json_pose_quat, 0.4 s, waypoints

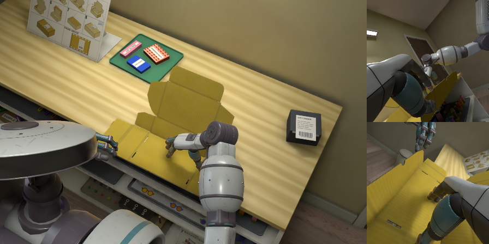R 631 -19 840, 1 3 -100, -1 100 3, 116, tips 22 -13 152, 30 122 156, 5 126 154. L 481 215 892, 33 -72 -61, -25 56 -79, 36, tips 21 -30 153, 30 -86 154, 6 -86 154. Base. Camera -182 -436 2206, 55 29 -78, 50 -87 3
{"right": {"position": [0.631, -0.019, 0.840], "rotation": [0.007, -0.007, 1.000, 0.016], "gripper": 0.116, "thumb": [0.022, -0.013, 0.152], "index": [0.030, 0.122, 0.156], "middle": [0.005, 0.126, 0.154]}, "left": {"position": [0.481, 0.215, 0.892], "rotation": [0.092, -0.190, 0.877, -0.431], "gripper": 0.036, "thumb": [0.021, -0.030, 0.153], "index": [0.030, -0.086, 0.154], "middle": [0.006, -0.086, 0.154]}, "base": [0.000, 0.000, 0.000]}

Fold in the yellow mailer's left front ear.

{"right": {"position": [0.631, -0.020, 0.825], "rotation": [0.001, -0.009, 1.000, 0.023], "gripper": 0.100, "thumb": [0.022, -0.002, 0.154], "index": [0.030, 0.121, 0.156], "middle": [0.006, 0.124, 0.155]}, "left": {"position": [0.537, 0.198, 0.909], "rotation": [0.064, -0.144, 0.898, -0.411], "thumb": [0.022, -0.030, 0.153], "index": [0.029, -0.086, 0.154]}}
